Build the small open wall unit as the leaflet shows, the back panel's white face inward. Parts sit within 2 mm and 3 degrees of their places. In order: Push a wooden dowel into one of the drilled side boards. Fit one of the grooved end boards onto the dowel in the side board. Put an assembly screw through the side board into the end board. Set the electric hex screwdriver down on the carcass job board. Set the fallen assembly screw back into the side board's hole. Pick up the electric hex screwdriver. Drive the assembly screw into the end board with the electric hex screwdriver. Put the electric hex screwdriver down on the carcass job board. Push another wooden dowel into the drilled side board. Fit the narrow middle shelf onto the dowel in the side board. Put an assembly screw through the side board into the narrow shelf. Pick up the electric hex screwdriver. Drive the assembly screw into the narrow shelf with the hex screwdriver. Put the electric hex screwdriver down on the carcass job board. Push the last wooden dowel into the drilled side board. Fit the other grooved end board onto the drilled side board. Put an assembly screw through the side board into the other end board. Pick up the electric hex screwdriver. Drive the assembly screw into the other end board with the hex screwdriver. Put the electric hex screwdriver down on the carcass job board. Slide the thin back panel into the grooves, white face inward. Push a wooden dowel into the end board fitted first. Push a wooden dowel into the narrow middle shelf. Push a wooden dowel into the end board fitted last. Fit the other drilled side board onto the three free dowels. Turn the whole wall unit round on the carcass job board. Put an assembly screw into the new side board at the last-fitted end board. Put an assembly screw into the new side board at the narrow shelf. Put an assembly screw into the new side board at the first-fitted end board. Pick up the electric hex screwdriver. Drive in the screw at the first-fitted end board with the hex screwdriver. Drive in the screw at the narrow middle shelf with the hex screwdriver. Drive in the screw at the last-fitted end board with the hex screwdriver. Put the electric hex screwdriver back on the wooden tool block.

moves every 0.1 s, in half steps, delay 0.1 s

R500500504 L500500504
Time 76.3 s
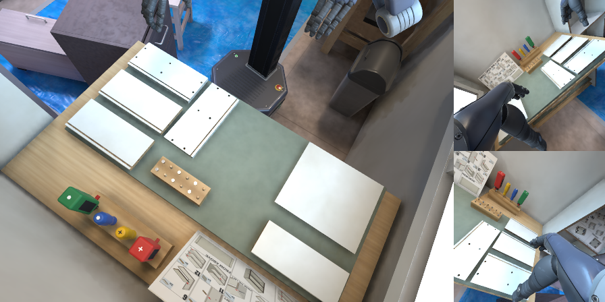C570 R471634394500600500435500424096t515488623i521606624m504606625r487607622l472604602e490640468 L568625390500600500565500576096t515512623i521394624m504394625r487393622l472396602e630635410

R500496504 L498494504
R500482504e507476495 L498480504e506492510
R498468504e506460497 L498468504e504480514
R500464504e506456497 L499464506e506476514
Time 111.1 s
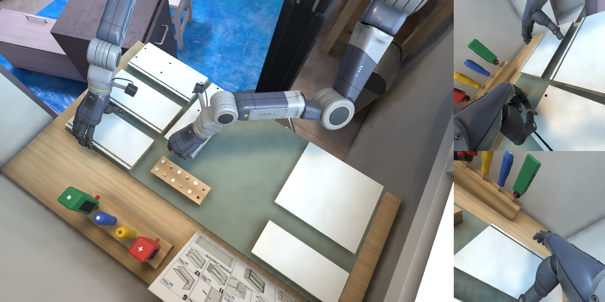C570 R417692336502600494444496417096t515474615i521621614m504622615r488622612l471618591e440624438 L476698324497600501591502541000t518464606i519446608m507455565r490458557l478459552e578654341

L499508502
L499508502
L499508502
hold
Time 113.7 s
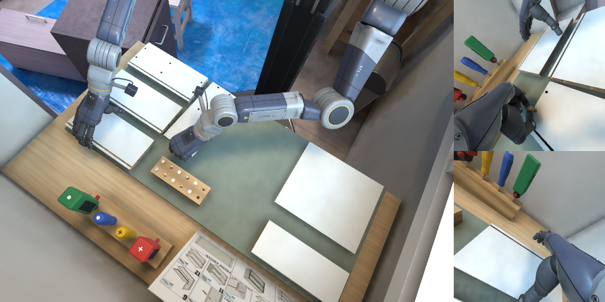C570 R417692336502600494444496417096t515474615i521621614m504622615r488622612l471618591e440624438 L477701324497600501591502541000t518462606i519448608m507456567r490459560l479460554e578655341

Lt500501500i500499500m500500502r500500501l500500501
Lt500505500i499493500m500501504r500500502l500500503
Lt500508502i499489500m499500505l500500503
Lt500507501i499490500m499500505r500500502l500500503
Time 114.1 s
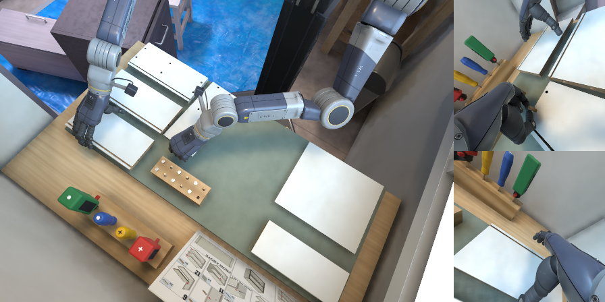C570 R417692336502600494444496417096t515474615i521621614m504622615r488622612l471618591e440624438 L477701324497600501591502541000t518464606i519444607m507457570r490459562l479460556e578655341

Lm500500502r500500502
Lm500500501r500500502
Lr500500502l500501501
hold
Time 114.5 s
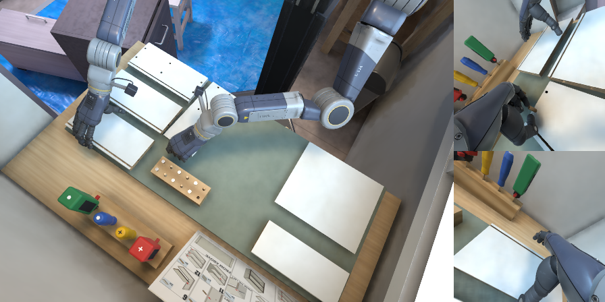C570 R417692336502600494444496417096t515474615i521621614m504622615r488622612l471618591e440624438 L477701324497600501591502541008t518470607i518437608m506456574r490459565l478461559e578655341

Lr500501501
Lr500501501l501500500
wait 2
L498496504
L498486504
L499472502
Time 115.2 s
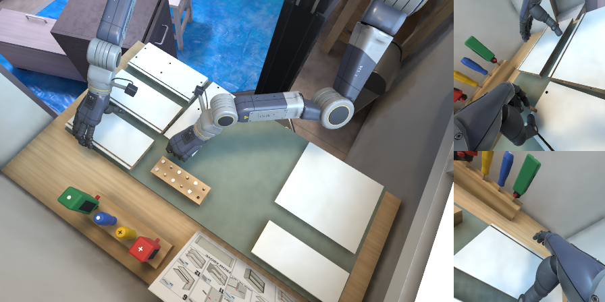C570 R417692336502600494444496417096t515474615i521621614m504622615r488622612l471618591e440624438 L477700324497600501591502541008t518470607i518436608m506456574r490460566l479461559e578655341

L499462502
L499452502
L499448502
L499456502
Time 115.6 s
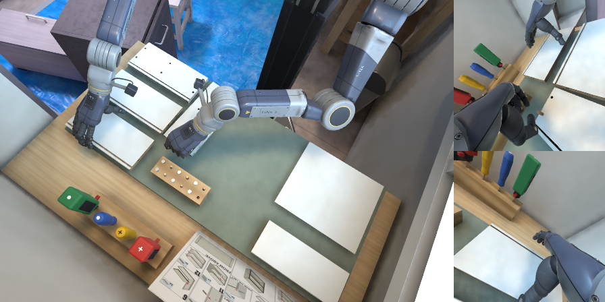C570 R417692336502600494444496417096t515474615i521621614m504622615r488622612l471618591e440624438 L477691324497600501591503541008t518470607i518436608m506456574r490460566l479461559e578653340

L498468504
L498484504
hold
hold
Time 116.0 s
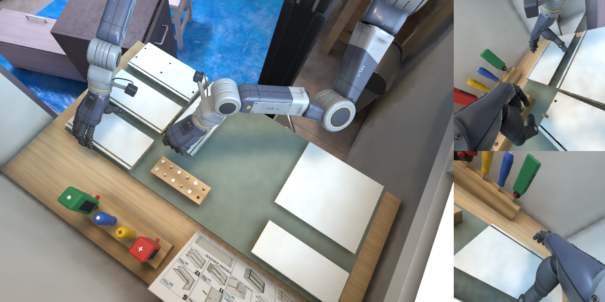C570 R417692336502600494444496417096t515474615i521621614m504622615r488622612l471618591e440624438 L477685324497600501591502541008t518470607i518436608m506456574r490460566l479461559e577651338

Li500500501
Lt512494502i499494504m500501504r500500501
Lt535478499i498470511m499491530r500500517l500502505
Lt545460489i500440502m497449551r496473548l497493529
Lt534448475i508434486m498404531r493421545l487459544
Lt506448468i508459483m500408498r493403513l480422522
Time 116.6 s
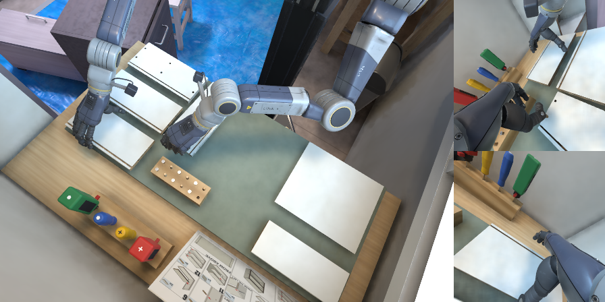C570 R417692336502600494444496417096t515474615i521621614m504622615r488622612l471618591e440624438 L477685324497600501591502541011t552450607i516403619m505444609r490458590l481462570e577651338

Lt490463474i508485490m501448480r497427483l484427496
Lt490484489i504493493m501484489r500477488l492466488
Lt495499501i499505506m499500500r500497498l497492493
Lt497515511i491535523m499539518r501520511l499506504
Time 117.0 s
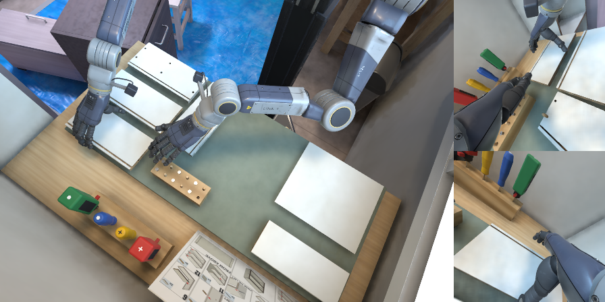C570 R417692336502600494444496417096t515474615i521621614m504622615r488622612l471618591e440624438 L477685324497600501591502541026t559398574i526360600m505353608r483362604l458384592e577651338

L498500504t489528514i490570528m500587503r504569510l507539513
Lt478540508i495578514m502591466r506592476l517571494e513500493
Lt470542496i500552501m503556450r506568451l518565466
Lt477529493i501520497m502517465r503526458l505535460
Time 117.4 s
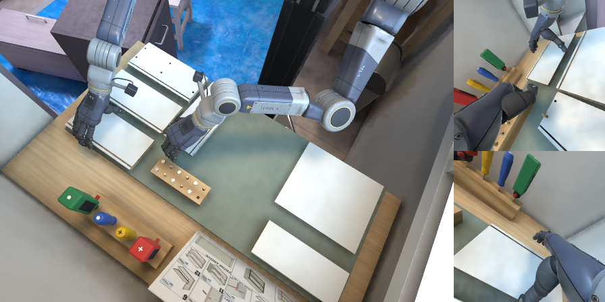C570 R417692336502600494444496417096t515474615i521621614m504622615r488622612l471618591e440624438 L477685324497600501591502541000t541431588i516439628m505450597r488450599l473443597e577651337

Lt486516494i500504499
Lt494505497i499500500m500501496r500501494l503500493
Lt498502498i500503499r500500495l501500495
L500504504497500505500t498502499
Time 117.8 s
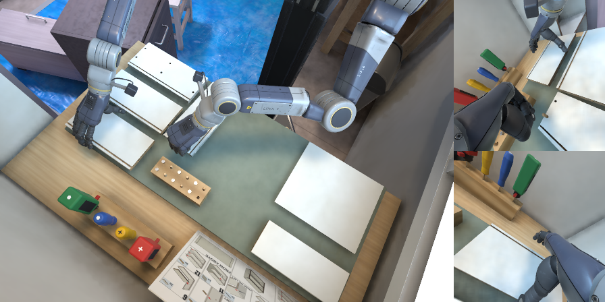C570 R417692336502600494444496417096t515474615i521621614m504622615r488622612l471618591e440624438 L477685324497600501591502541000t523454582i517450625m506457575r490460568l477462563e577651337

L502506505494500511500t499502499
L503508508490502519500t498500499
L503512511486504527500t499500499
L504514514485504528500
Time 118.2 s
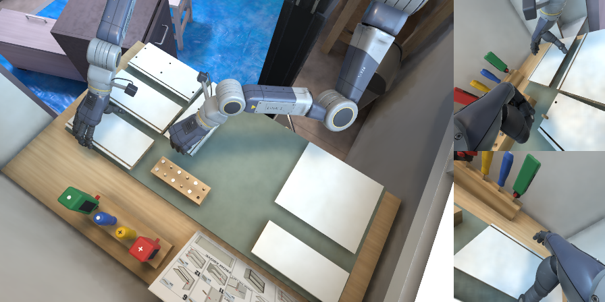C570 R417692336502600494444496417096t515474615i521621614m504622615r488622612l471618591e440624438 L477686324488599497591512541000t522456581i517452625m506457574r490460566l478462560e581655340

L504512514487504529500
L502510513489504521500
L500506509493502514500
L497504505496500507500
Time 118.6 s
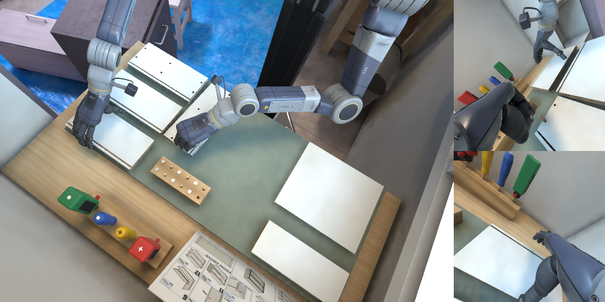C570 R417692336502600494444496417096t515474615i521621614m504622615r488622612l471618591e440624438 L477688326468594487587535535000t521456580i517452625m506457574r490460566l478462560e592663352

L498504504
hold
hold
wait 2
L498510504
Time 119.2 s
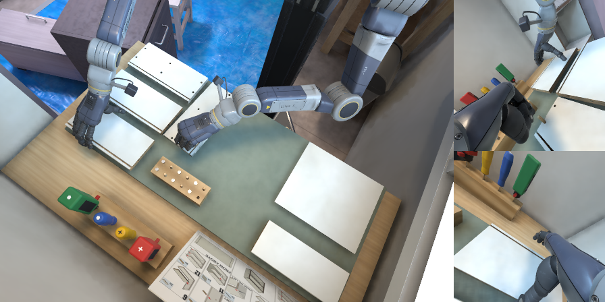C570 R417692336502600494444496417096t515474615i521621614m504622615r488622612l471618591e440624438 L477688326466593486586537535000t521456580i517452625m506457574r490460566l478462560e592664353

L498518504
L497522505
L497522505
L498520504
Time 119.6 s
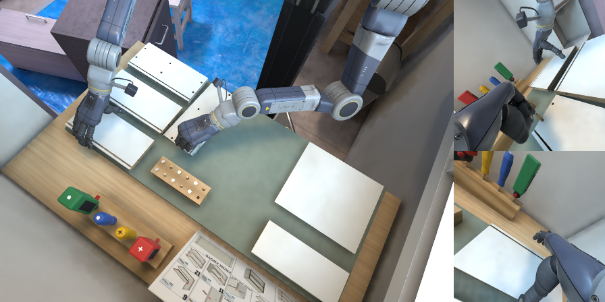C570 R417692336502600494444496417096t515474615i521621614m504622615r488622612l471618591e440624438 L477692327466593486586537535000t521456580i517452625m506457574r490460566l478462560e592664354

L499518502i500501500
L499518502500500500500
L499522502
L499526502
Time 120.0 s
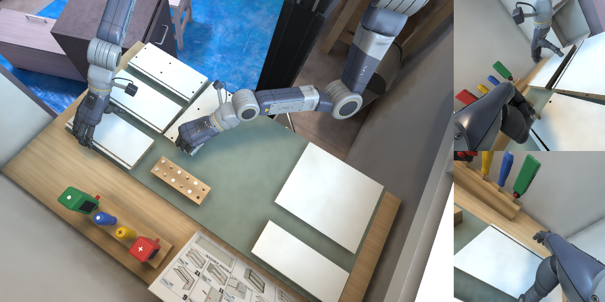C570 R417692336502600494444496417096t515474615i521621614m504622615r488622612l471618591e440624438 L477694327465593486586538535000t521456580i517453624m506457574r490460566l478462560e593664355

L498530504
L500534504i500499500
L501534503
hold
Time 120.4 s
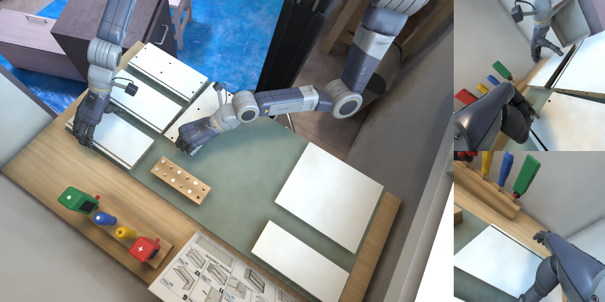C570 R417692336502600494444496417096t515474615i521621614m504622615r488622612l471618591e440624438 L477695327464592486585539534000t521456580i517453624m506457574r490460566l478462560e593665356

L501528503
L500516504
L498502504
L498482504
